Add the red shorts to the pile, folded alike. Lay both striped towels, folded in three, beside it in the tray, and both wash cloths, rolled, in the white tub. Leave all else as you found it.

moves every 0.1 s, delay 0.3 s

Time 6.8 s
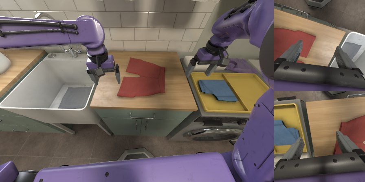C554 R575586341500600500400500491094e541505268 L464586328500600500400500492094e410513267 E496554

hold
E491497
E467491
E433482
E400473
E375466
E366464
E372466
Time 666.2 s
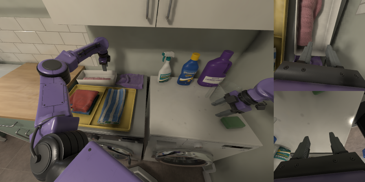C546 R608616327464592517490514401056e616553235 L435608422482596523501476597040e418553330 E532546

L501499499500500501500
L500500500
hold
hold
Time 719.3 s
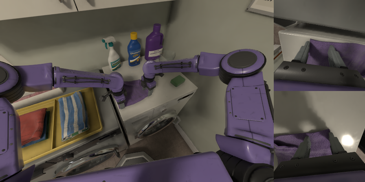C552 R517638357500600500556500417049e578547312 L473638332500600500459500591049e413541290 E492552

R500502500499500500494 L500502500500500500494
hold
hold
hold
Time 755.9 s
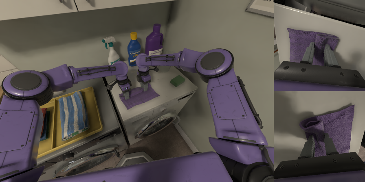C552 R512636364507599487548485413030e561548315 L480636346507599487452515587030e420555297 E492552

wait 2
R500500502 L499502502
R500496502500500500503 L499498502500500500503
R500491502 L499493502
R500487502500500500506 L499488501500500500504
R499486502499501499500 L499486502499500500500
R498487503498501499504 L499487504498501499505
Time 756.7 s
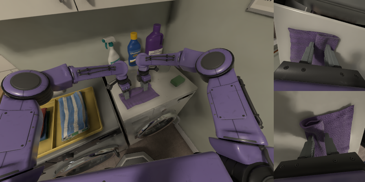C552 R512635363507599487548485413033e561547314 L480635346507599487453515587033e420554296 E492552

R496490508498501499500 L498490511498501499500
R494493513498501499500 L497492516497501499500
R493496515498501499500 L497495518498501499500
R494497514498501499500 L497497516498501499500
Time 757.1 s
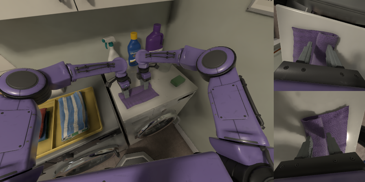C552 R511630365508599485547483413041e560546314 L480630348508599485453517587042e420553296 E492552

R496498509 L498499511
R498499504499500499503 L499499505500500500503
R499500501500500500500 L499500501500500500500
L500500500
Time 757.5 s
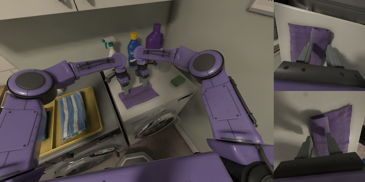C552 R510629369509598483546481413041e554550315 L479629352509598483454519587042e424555297 E492552

hold
hold
hold
hold
R500502500 L500503500
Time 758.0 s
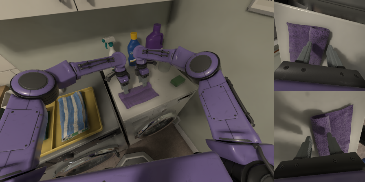C552 R509629369509598483546481413044e554551315 L479629353509598483454519587045e424555298 E492552

R500505501500500500497 L500506501500500500497
R499509501 L500510502
R499513502 L500512503
R499514502500501500500 L499514503500501500500
R499515502 L499514504
R499513501 L499513503e501511502
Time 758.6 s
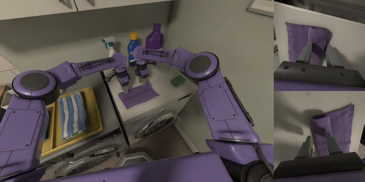C552 R509631370509598483546481413041e553552315 L479632353509598483454519587042e425557298 E492552

R500510501500500500494 L500510502500500500493
R501506500 L500506500
R501503498498500499492 L501503498498500499495
R502501497497500498500 L502501497497500498500
